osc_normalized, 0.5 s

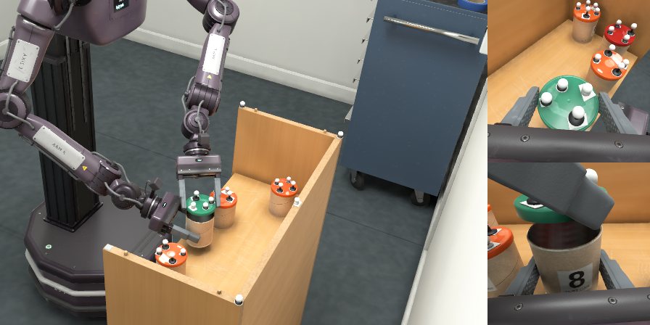R 520 -270 62, 96 17 -24, 17 -99 0, 70. L 519 -270 144, 45 -64 -62, -82 -57 0, 75. Camera 1012 -1322 1109, -28 76 -58, 91 41 9

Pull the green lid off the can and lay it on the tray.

[0.089, 0.018, -0.002, 0.002, 0.002, 0.042, -0.10, -0.004, 0.262, 0.130, 0.014, 0.017, 0.103, -0.20]
